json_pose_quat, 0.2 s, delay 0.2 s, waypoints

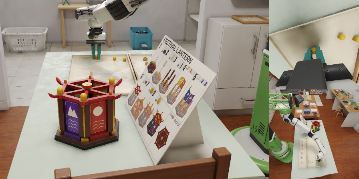R 707 -436 31, 0 0 -100, -99 12 0, 17. Base. Camera 773 1231 557, -15 -91 -39, -99 15 2
{"arm": {"position": [0.707, -0.436, 0.031], "rotation": [0.002, -0.665, 0.747, -0.001], "gripper": 0.017}, "base": [0.000, 0.000, 0.000]}

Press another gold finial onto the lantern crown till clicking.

{"arm": {"position": [0.709, -0.356, 0.061], "rotation": [-0.001, -0.660, 0.752, 0.001], "gripper": 0.000}, "base": [0.000, -0.001, 0.000]}
